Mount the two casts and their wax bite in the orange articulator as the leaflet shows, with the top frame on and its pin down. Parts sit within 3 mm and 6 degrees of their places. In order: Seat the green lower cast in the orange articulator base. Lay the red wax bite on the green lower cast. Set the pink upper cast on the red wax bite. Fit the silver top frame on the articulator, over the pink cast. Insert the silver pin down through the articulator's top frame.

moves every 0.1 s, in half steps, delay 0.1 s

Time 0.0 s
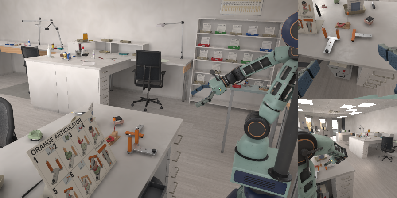C518 R566603564421560509498484599138e656522487

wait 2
B501498499
B502495498
B503493497
B504491496
B506489495
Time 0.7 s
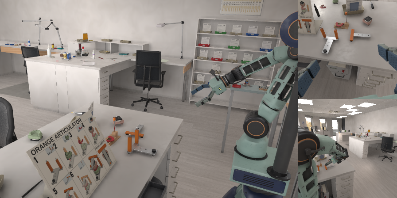C518 R566603567421560509499484599138e656522489

B507487494
B507485493
B508483492
B509481492
B510479491
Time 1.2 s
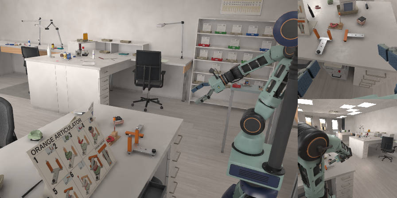C518 R568603579421560512502484599138e655522498

B511477490
B512475489
B512473488
B513472487
B514471486
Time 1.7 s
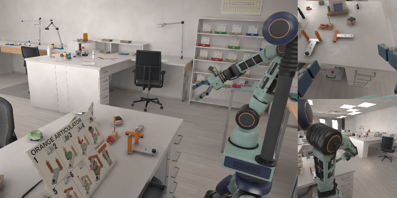C518 R572603597421560515506484598138e655522513

B515469486
B516467486
B516466485
B516465484
B517464484
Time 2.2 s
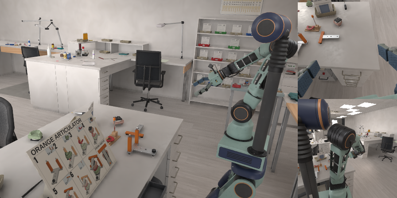C518 R578603621423560519512484598138e656522532

B517463484
B517463483
B518462482
B518461483
B519460483
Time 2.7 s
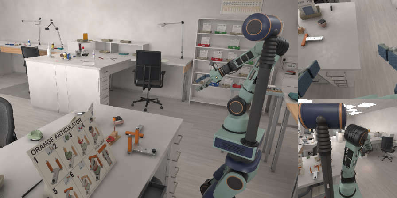C518 R586603647424560524518484597138e659522553

B519460482
B519459481
B519459482
B519460482
B518461482
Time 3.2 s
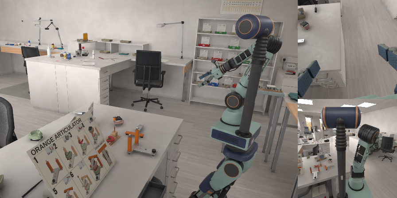C518 R597603675426560530525484595138e663522576

B518460482
B518460483
B518461483
B518462483
B518463483
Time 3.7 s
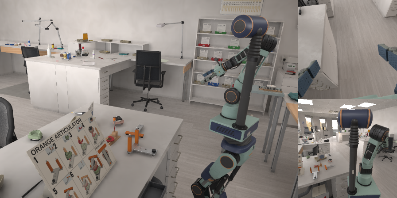C518 R609603701428560535531484594138e669522598

B518463483
B517464484
B516465485
B516466485
B515468485
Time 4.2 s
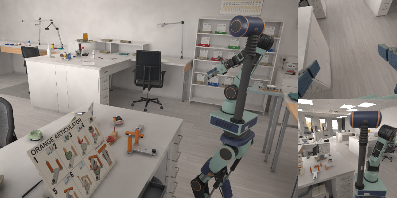C518 R622603724430560539537484592138e675522617

B514469486
B514470487
B514471487
B513473488
B512475489
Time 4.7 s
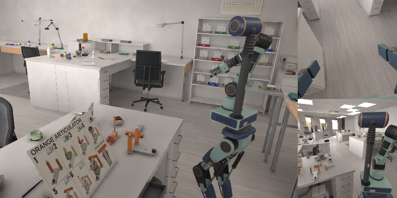C518 R634603742432560542541484590138e681522633

B511478490
B510479490
B509481491
B508483492
B507485493
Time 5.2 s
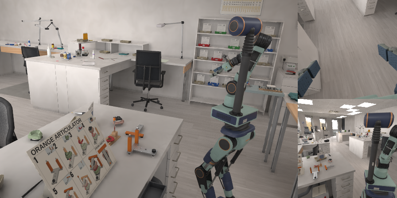C518 R642603754434560545545484588138e686522644

B506487494
B505489495
B504491496
B503493497
B503495498
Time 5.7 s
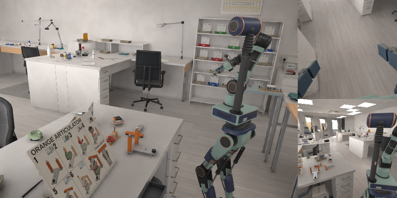C518 R647603760435560546546484587138e688522649

hold
hold
hold
hold
hold
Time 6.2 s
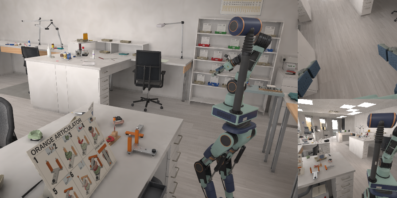C518 R647603761435560546546484587138e688522650

hold
B502499501
B505498503
B509498505
B513497508
B516495510
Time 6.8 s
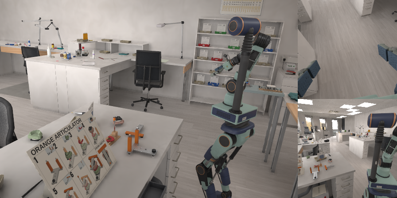C518 R644603764434560545545483588138e687522653

B520494512
B523493514
B527492516
B530491518
B533490520
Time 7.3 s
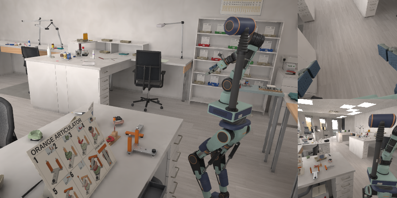C518 R634603775432560541540484590138e683522667

B536489522
B540489523
B543488525
B546487527
B548487529
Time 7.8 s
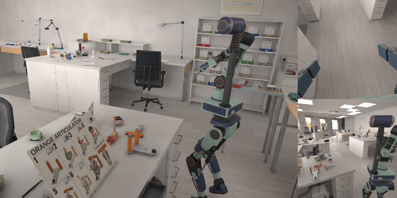C518 R614603793428560535532484593138e673522690

B551486531
B553485532
B556484533
B559484535
B561484536
